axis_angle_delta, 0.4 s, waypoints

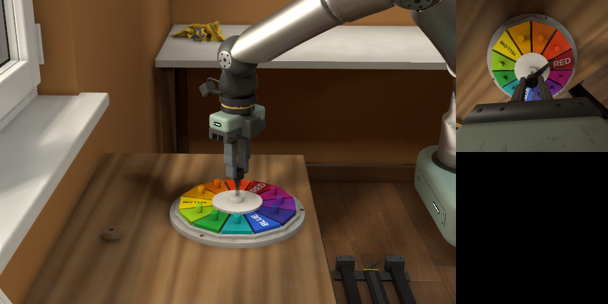R 511 37 100, 0 0 -100, -65 -76 0, 25. Base. Camera 500 1226 603, 2 -93 -37, -100 -3 0

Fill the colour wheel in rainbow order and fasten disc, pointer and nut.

position: -0.1 0.0 -0.3; rotation: 0.29 -0.35 0.89 0.1; gripper: 0.0
base: 0.0 0.0 0.0
